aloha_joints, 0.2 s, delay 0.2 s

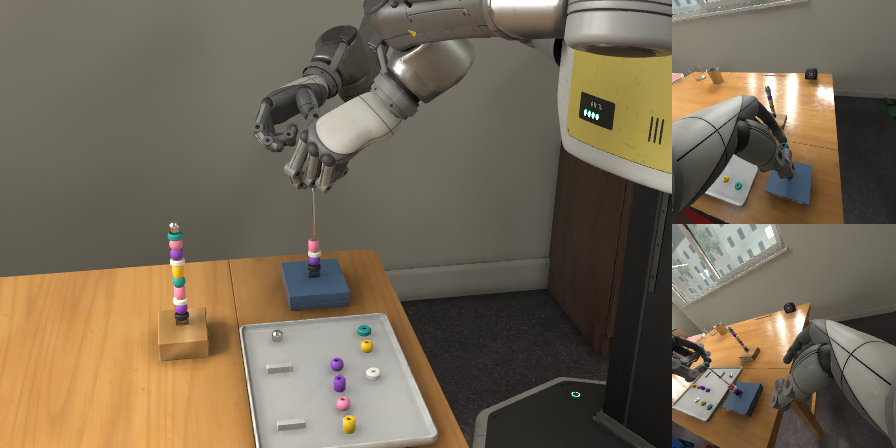R joints -32 89 -1 136 -9 -13 152, 471 -322 140, 33 78 -53, 92 -39 0, 15, tips 16 29 122, 18 73 123, 7 47 80, -11 44 71. L joints 105 30 -86 106 -122 66 -52, 547 -146 161, 7 -46 -89, -99 -15 0, 2, tips 18 -38 122, 19 -64 124, 7 -49 67, -11 -47 61. Torso joints 529. Base. Camera 1131 807 617, -50 -76 -42, -84 55 0
[1.836, 0.530, -1.507, 1.856, -2.126, 1.159, -0.906, 0.02, 0.018, -0.038, 0.122, 0.019, -0.064, 0.124, 0.007, -0.049, 0.067, -0.011, -0.047, 0.061, -0.561, 1.557, -0.011, 2.367, -0.150, -0.235, 2.645, 0.15, 0.016, 0.029, 0.122, 0.018, 0.073, 0.123, 0.007, 0.047, 0.080, -0.011, 0.044, 0.071, 0.529, 0.000, 0.000, 0.000]

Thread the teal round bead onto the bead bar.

[1.790, 0.500, -1.540, 1.860, -2.202, 1.154, -0.860, 0.00, 0.017, -0.044, 0.121, 0.020, -0.058, 0.121, 0.007, -0.049, 0.067, -0.011, -0.047, 0.061, -0.560, 1.556, -0.012, 2.366, -0.150, -0.235, 2.644, 0.15, 0.016, 0.028, 0.122, 0.018, 0.073, 0.123, 0.007, 0.047, 0.080, -0.011, 0.043, 0.071, 0.529, 0.000, 0.000, 0.000]
